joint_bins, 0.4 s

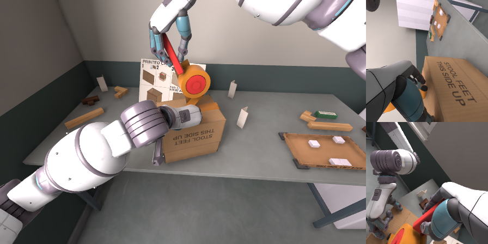R joints 124 37 -72 97 109 -84 -37, 685 -40 1247, 18 -13 -98, -13 98 -15, 16, tips 22 40 152, 30 76 155, 7 77 155. L joints 74 31 -56 134 23 -74 -16, 633 -56 1042, 77 8 -64, -18 98 -9, 67, tips 19 1 153, 22 -118 154, 9 -54 93. Torso joints 452. Base. Head -7 43. Camera 209 -10 1414, 73 -9 -68, -12 -99 0

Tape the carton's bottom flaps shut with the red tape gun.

132 109 123 124 123 129 138 2 128 128 128 128 128 128 128 128 128 128 128 128 128 128 128 128 112 129 127 127 128 128 128 128 128 128 129 128 128 128 128 128
